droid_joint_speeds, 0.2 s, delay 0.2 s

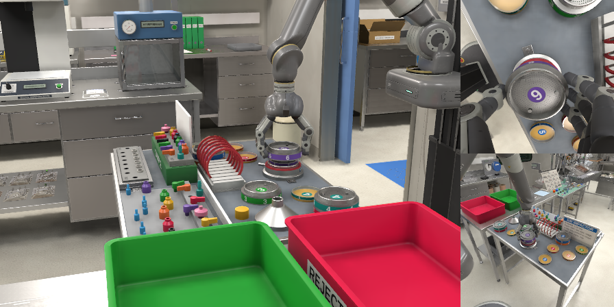R joints 11 38 21 115 -33 37 32, 544 58 82, 0 0 -100, 96 -27 0, 104, tips 0 -65 175, 30 54 178, 0 61 178, -30 54 178. Torso joints 884. Base. Camera 962 1497 539, -17 -94 -30, -98 18 -1

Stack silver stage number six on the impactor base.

[-0.05, 0.11, -0.06, -0.02, -0.02, -0.11, 0.07, 0.42, 0.000, 0.000, 0.000, 0.000, 0.000, 0.000, 0.000, 0.000, 0.000, 0.000, 0.000, 0.000, 0.000, 0.000, 0.000, 0.00]
